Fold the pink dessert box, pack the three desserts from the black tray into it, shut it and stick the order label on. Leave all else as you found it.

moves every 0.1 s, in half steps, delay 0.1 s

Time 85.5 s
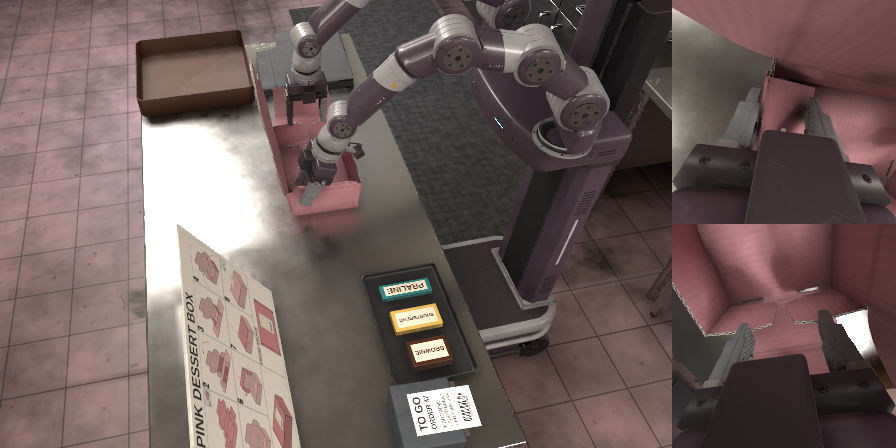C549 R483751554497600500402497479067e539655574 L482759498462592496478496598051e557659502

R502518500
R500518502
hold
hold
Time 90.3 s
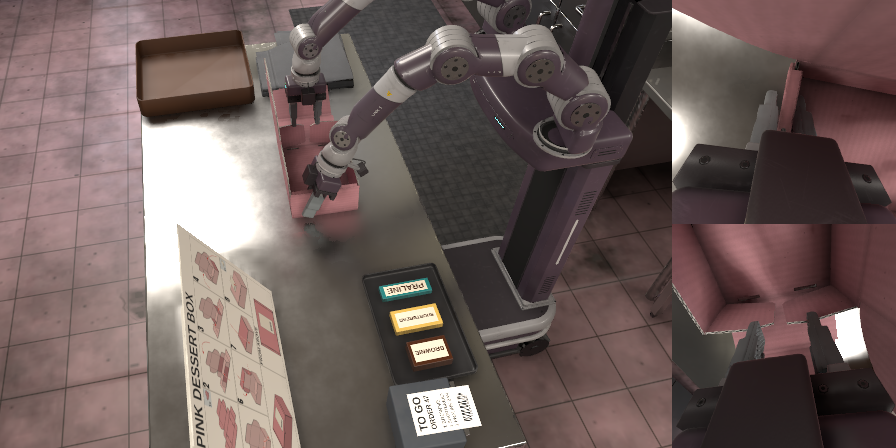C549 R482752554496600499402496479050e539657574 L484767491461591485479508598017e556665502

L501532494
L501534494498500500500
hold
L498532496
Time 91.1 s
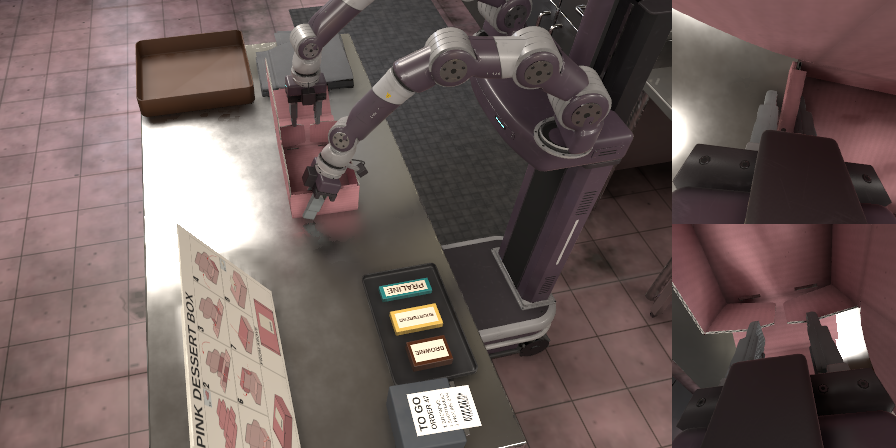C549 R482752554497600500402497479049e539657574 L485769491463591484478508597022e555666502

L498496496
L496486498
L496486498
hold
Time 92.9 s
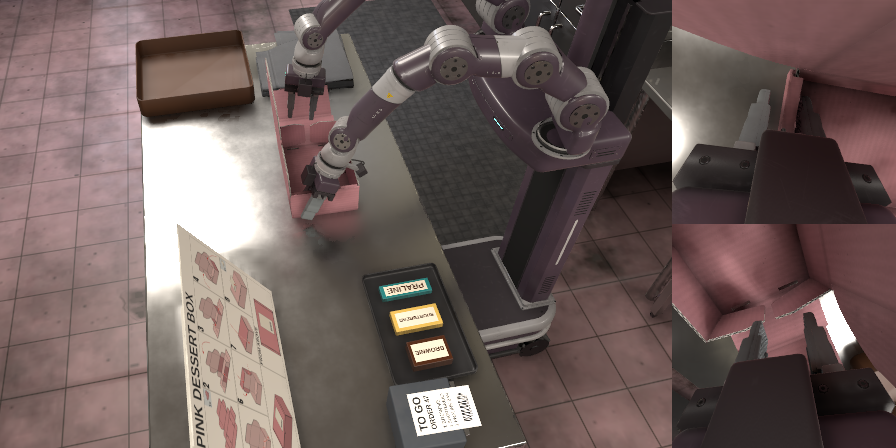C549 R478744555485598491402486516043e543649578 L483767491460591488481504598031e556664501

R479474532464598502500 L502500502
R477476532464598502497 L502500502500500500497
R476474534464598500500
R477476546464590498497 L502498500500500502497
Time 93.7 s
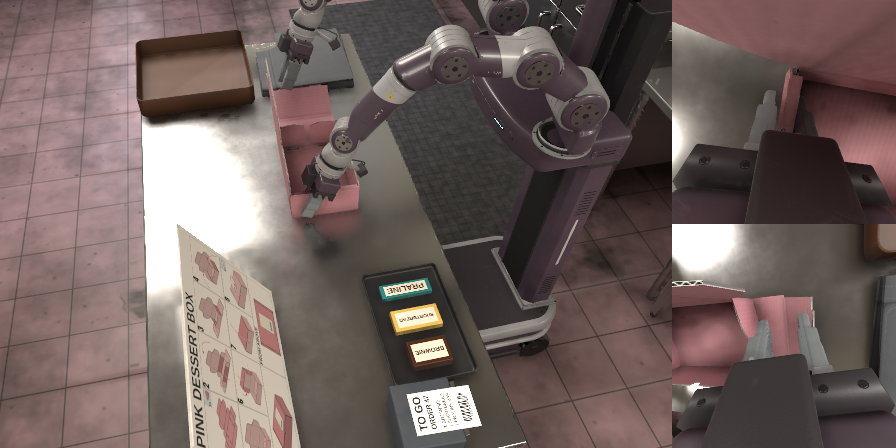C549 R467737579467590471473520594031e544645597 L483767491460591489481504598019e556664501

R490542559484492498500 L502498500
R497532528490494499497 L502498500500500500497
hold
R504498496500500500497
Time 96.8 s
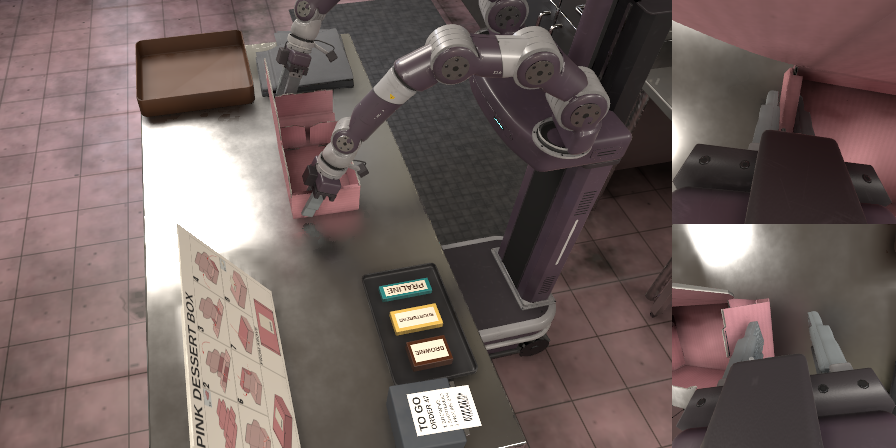C549 R468746569469588463470528591052e540651594 L484767491460591490481503598014e556663500

R510500437500500500510
R512502437502502500500
R512504441506502503500
R513506453510504503500
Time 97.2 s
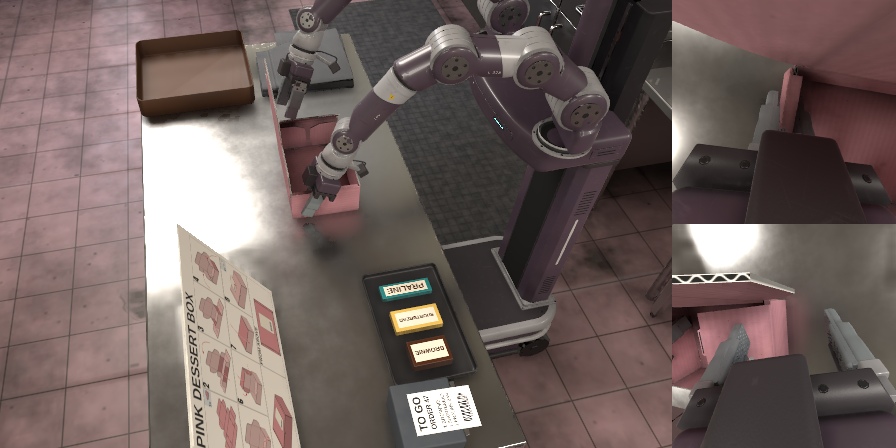C549 R470745556469588464471527592086e541650586 L484767491460591490481503598014e556663500

R512512465512504503494
R508518477510504501500
R506522484510504501483
R508520481512504501500
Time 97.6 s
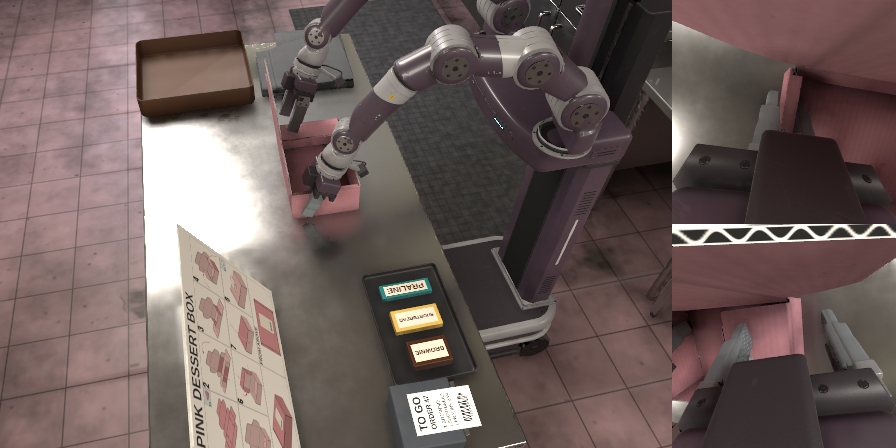C549 R472749548467590472473519594065e542651578 L484767491460591490481503598014e556663500

R508518479512504503496
R508518485512506503500
R505522490510504501500
R502522496506502501500
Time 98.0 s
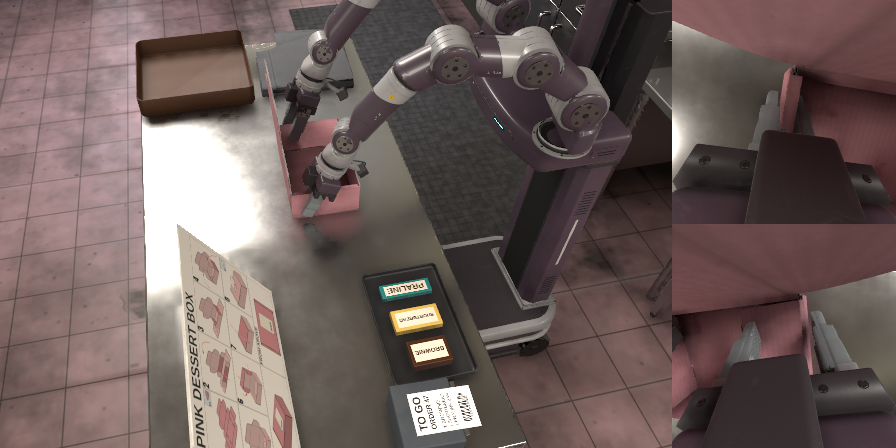C549 R473753544464591481477511597059e542653573 L484767491460591490481503598014e556663500

R502522502502500500494
R502520504502500502500
R502520504504502500492
R501516508504502500500
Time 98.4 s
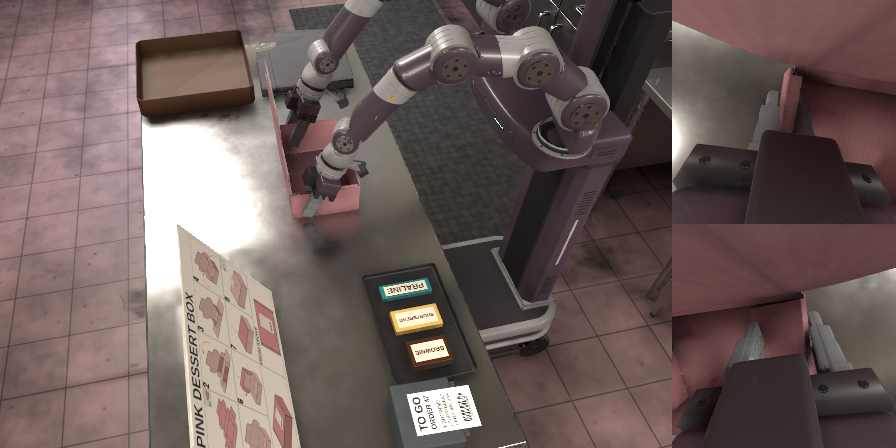C549 R473757544463592484477508597046e541656572 L484767491460591490481503598014e556663500

R501520508504502500490
R501518510
R501518510504502502490
R498520524512506505490
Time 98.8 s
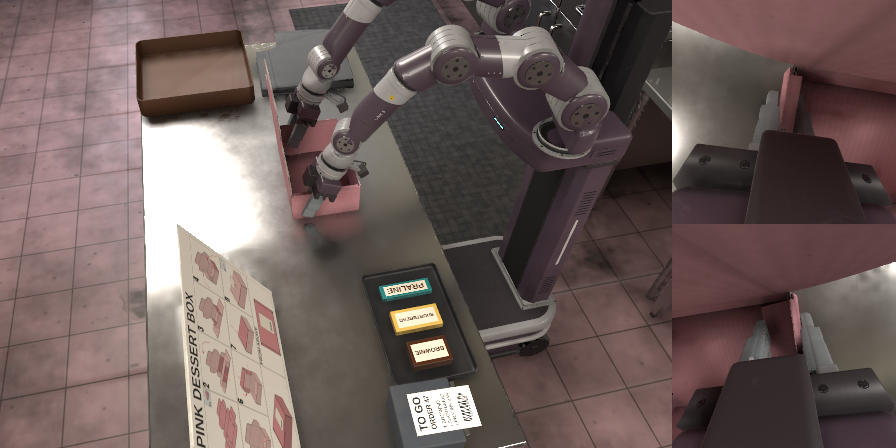C549 R473761546463592486478506597028e540658572 L484767491460591490481503598014e556663500

R495524530517508510490
R493522525513508507492
R497518514508504505500
R499512510506502503500
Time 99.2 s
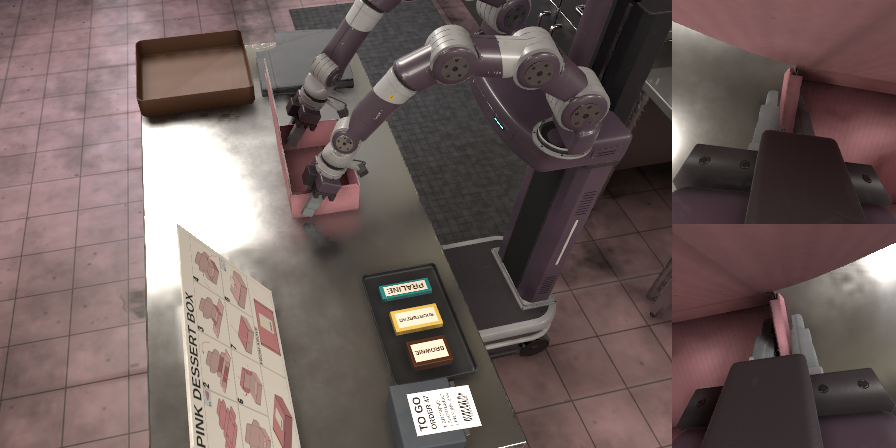C549 R472765550458591495482497598019e540661571 L484767491460591490481503598014e556663501

hold
hold
hold
hold
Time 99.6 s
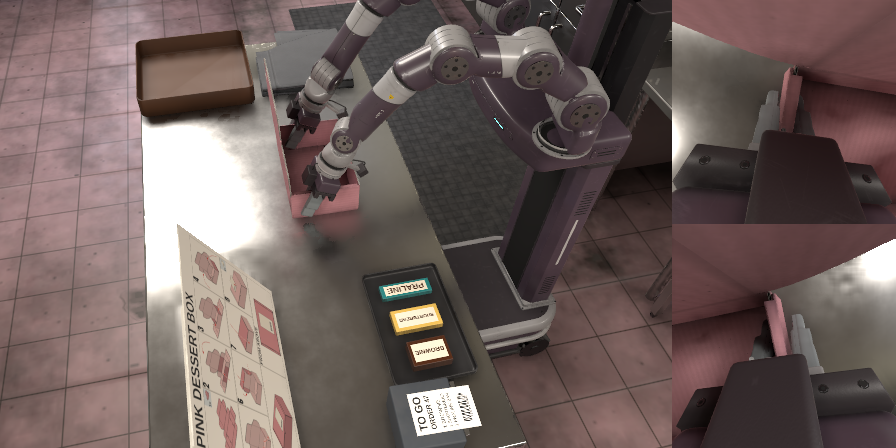C549 R472766550457590496483496598019e540662570 L484767491460591490481503598014e556663501

hold
hold
hold
hold
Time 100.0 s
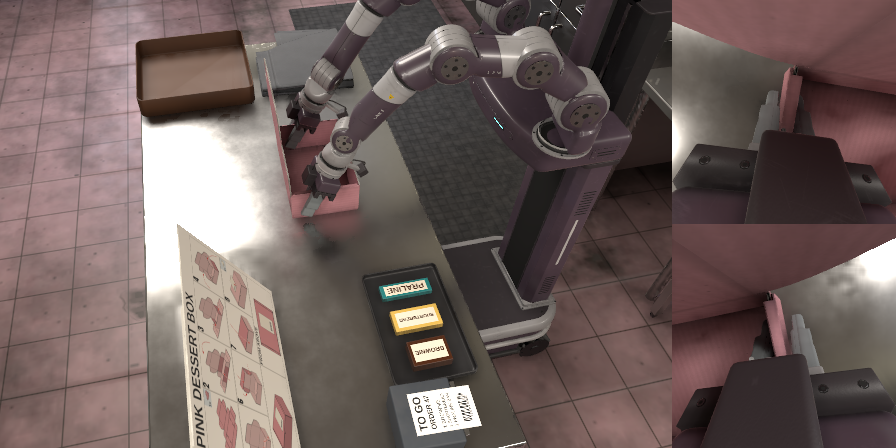C549 R472766550457590497483495598019e540662570 L484767491460591490481503598014e556663501

hold
R500498504500500500497
R498498504500500500496 L501498494498498500500
R498498504
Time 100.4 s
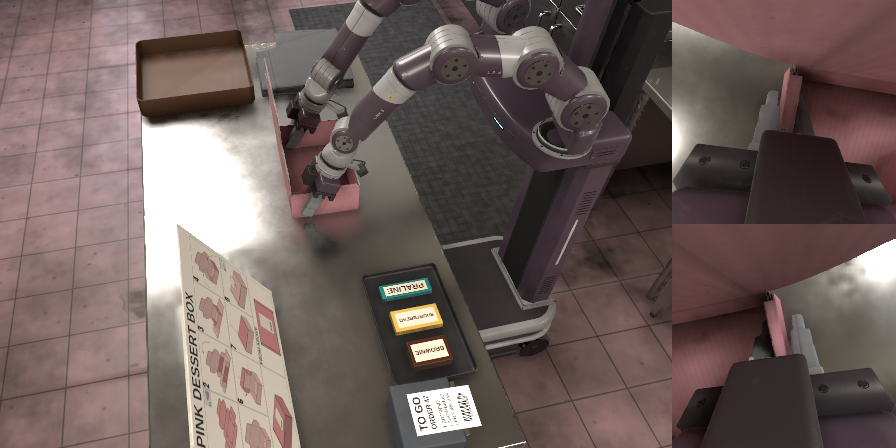C549 R472766550457590496482496598016e540662570 L484767492460591490481503598014e556664501

R500500504502500500497
R500504504
R500508504
R501514506
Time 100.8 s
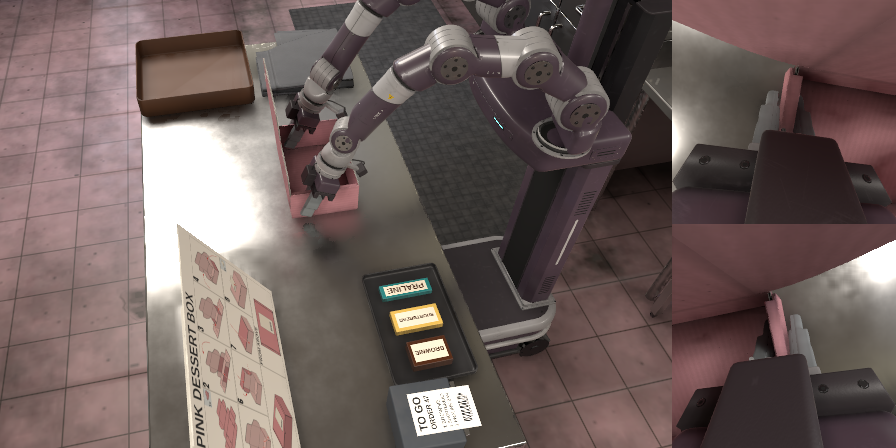C549 R471766550457590496482496598015e540662570 L483767491460591489480503598014e556664501

R501518506 L503500494
R501522506502502498500
R501526506
R499528506
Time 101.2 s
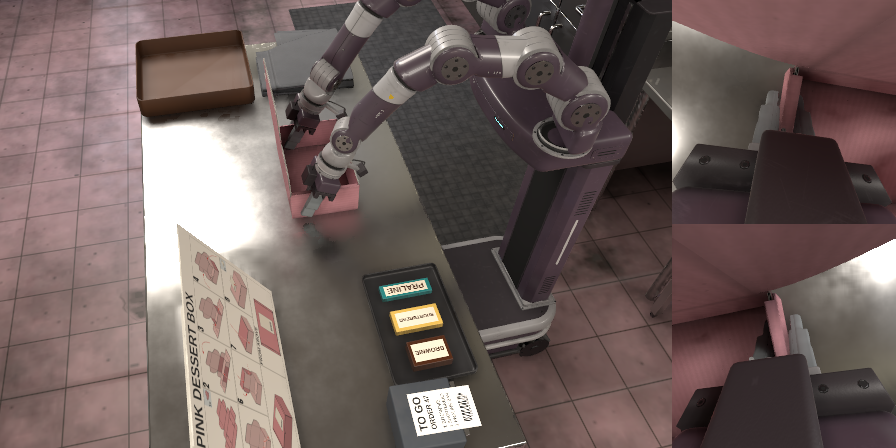C549 R471767550458591496482496598015e539663570 L484767491460591489480503598014e556664500

R499530506
R499530506
hold
R497528508
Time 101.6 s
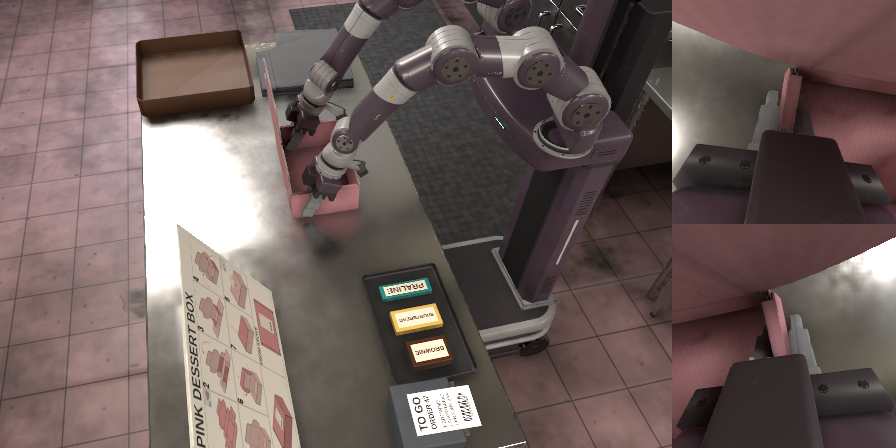C549 R471768550459591496482496598016e538664570 L484767491460591489480503598014e556664500

R497526508502502502506 L500498496498500500516
R497516508
R497504506502502504516
R495490506
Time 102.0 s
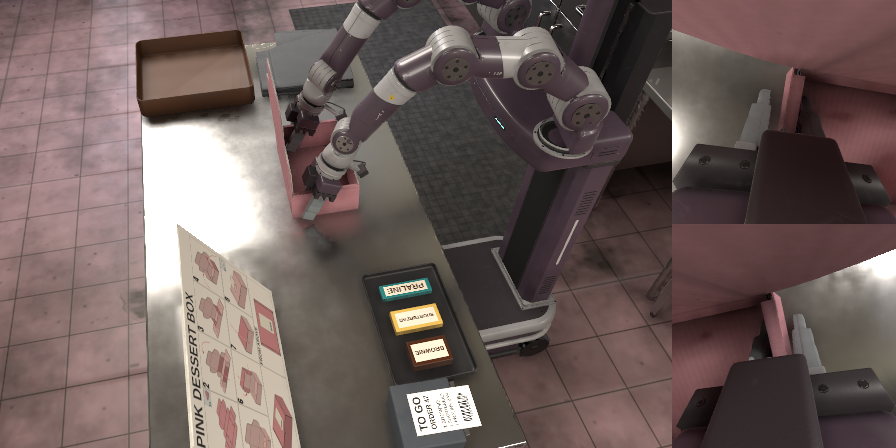C549 R472768550460592496482496598022e538664570 L484767491460591489480503598030e556664500

R495480506
R496482504
R498488500
hold
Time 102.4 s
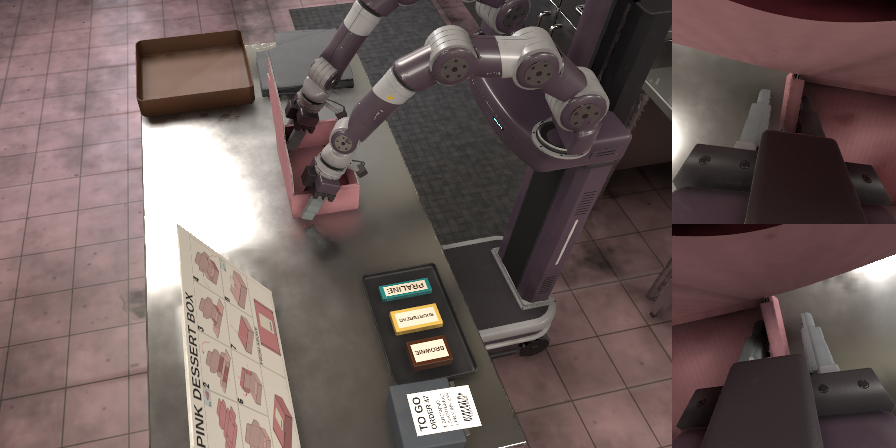C549 R471766551458591497483495598038e540662570 L484767491460591488480504598030e556664500

hold
hold
hold
R504498502
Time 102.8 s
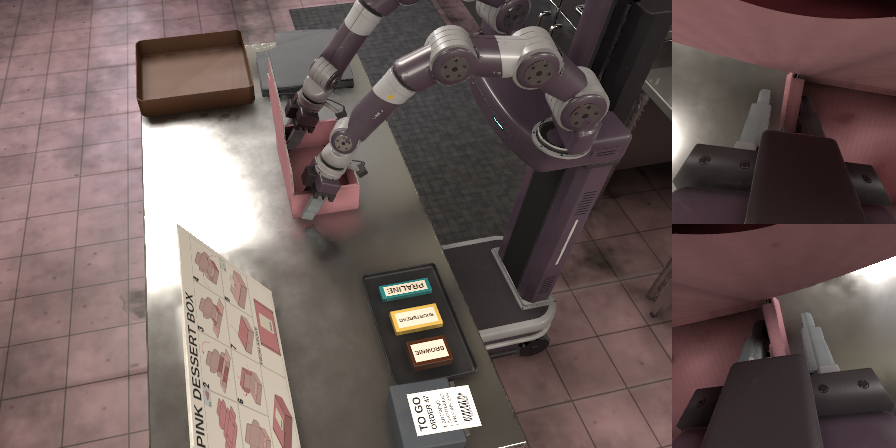C549 R471765550458591497483495598038e540662570 L483767491460591488480504598030e556664500

R504498504 L504498502
hold
hold
hold
R518478502502500498497 L518480504498500498500
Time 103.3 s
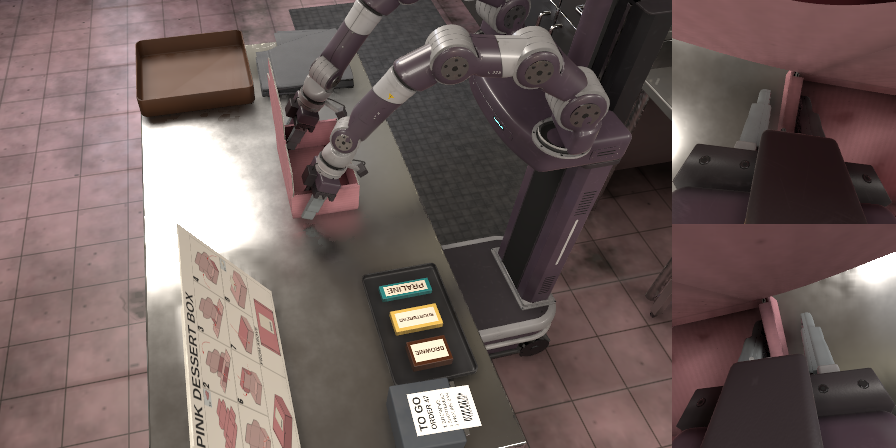C549 R471765551458591497483495598038e540662571 L484767491460591488480504598030e556663501

R536458502e516454500 L535458508496498496500e508484503
R548442503502498496497e512464499 L547442511494496495500e531446515
R552440505503500494493e532440503 L553438513495496493497e515468510
R552442505503500494500e516466502 L549440513495496493500e533444515
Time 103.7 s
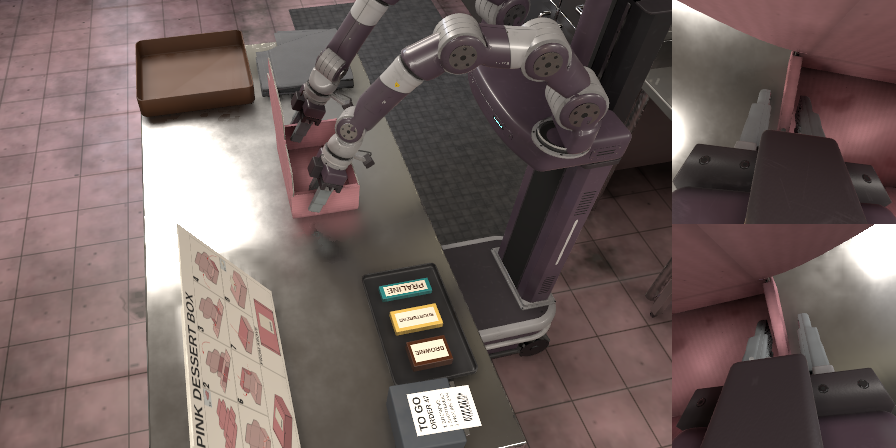C549 R478757551459591498482494598028e546650571 L491758492463592485479507597029e563654503

R544446504503500494500 L543444512495496493500
R528460501506502497500 L527460509490496495500
R512474499512504501472 L510474505488496495473
R502488496514506501500 L502488504486494495500
